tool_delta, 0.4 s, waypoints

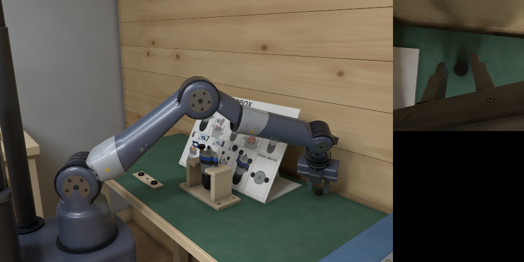R 374 464 966, 24 87 44, 87 0 -49, 35. Base. Camera 492, 0 28 96, 100 1 0

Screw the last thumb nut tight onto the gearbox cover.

R498500501 B500500500
